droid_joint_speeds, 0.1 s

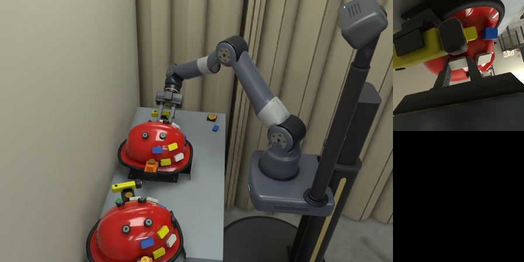R joints 35 54 67 50 94 -131, 535 -127 171, 12 85 -51, -99 13 0, 37. Torso joints 494. Base. Camera 363 1165 1125, 2 -79 -61, -100 -7 5

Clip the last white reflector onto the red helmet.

[-0.01, 0.00, 0.02, 0.00, -0.03, 0.00, 0.53, 0.000, 0.000, -0.001, -0.01]
